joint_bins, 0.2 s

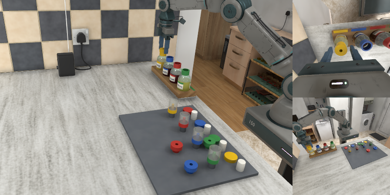R joints 54 47 -13 57 9 76 -65, 387 -565 141, 0 -1 -100, -1 100 -1, 57. Torso joints 545. Camera 961 712 603, -32 -82 -47, -94 33 6

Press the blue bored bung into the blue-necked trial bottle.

128 128 128 128 128 128 128 132 128
